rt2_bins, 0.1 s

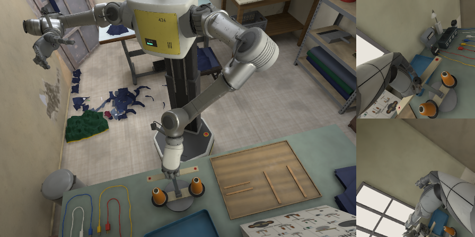R 532 -182 700, 23 97 8, 97 -22 -5, 104, tips 9 -10 133, 25 112 135, 7 113 135, -11 113 131. L 672 272 305, -1 2 -100, -98 -20 1, 11, tips 15 -31 134, 16 -69 135, 7 -47 76, -11 -43 67. Base. Camera 965 495 1104, -54 -29 -79, -37 92 -9

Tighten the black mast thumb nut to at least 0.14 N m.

0 128 128 128 128 128 128 0 128 128 128 128 128 128 128 128 128 128 128 128 127 129 128 128 128 85 255 128 128 128 128 128 128 128 128 127 128 128 126 128 128 128
